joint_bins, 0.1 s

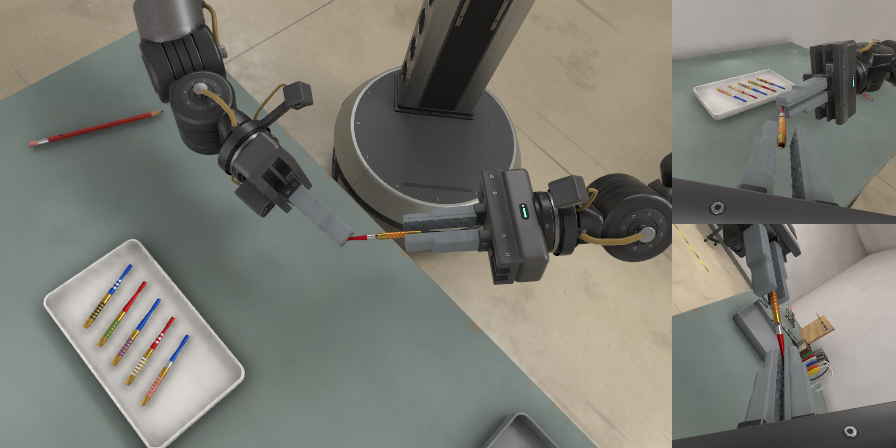R joints 90 67 -116 96 25 22 -162, 644 -328 123, 65 76 1, 25 -23 94, 3. L joints 78 -12 -50 41 -52 12 36, 645 -250 141, 6 -97 -25, -99 -3 -13, 13. Torso joints 570. Camera 875 -381 636, -42 9 -90, -4 99 11

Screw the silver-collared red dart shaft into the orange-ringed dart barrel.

127 128 128 128 130 128 127 1 128 128 128 128 128 128 129 31 128
